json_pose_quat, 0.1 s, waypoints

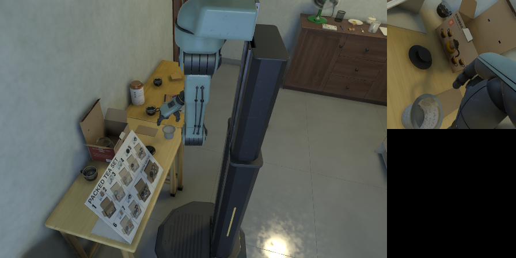R 246 -393 846, 12 -23 -97, 91 41 1, 64, tips 19 0 149, 20 113 150, 8 53 90, -13 49 80. Base. Camera 64 755 1881, 2 -73 -68, -100 -6 4
{"arm": {"position": [0.246, -0.393, 0.846], "rotation": [0.114, 0.538, 0.833, -0.067], "gripper": 0.064, "thumb": [0.019, 0.000, 0.149], "index": [0.020, 0.113, 0.150], "middle": [0.008, 0.053, 0.090], "ring": [-0.013, 0.049, 0.080]}, "base": [0.000, 0.000, 0.000]}

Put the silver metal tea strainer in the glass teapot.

{"arm": {"position": [0.243, -0.394, 0.845], "rotation": [0.111, 0.536, 0.834, -0.071], "gripper": 0.063, "thumb": [0.020, 0.000, 0.149], "index": [0.020, 0.112, 0.149], "ring": [-0.014, 0.049, 0.080]}}
